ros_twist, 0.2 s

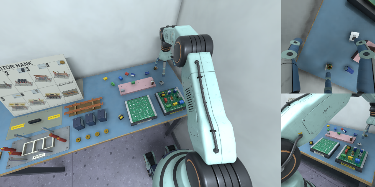R 596 -158 865, -13 -8 -99, -3 100 -8, 142, tips 0 -82 147, 71 41 147, -71 41 147. Base. Camera 41 191 1489, 52 -15 -84, -28 -96 0

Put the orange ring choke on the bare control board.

twist: {linear: {x: 0.015, y: 0.015, z: 0.023}, angular: {x: 0.01, y: -0.05, z: -0.15}}
gripper: {position: 0.142}
thumb: {thumb_x: 0.000, thumb_y: 0.015, thumb_z: 0.000}
index: {index_x: -0.012, index_y: -0.007, index_z: 0.000}
middle: {middle_x: 0.010, middle_y: -0.006, middle_z: 0.001}
cmd_vel: {linear: {x: 0.000, y: 0.000}, angular: {z: 0.00}}
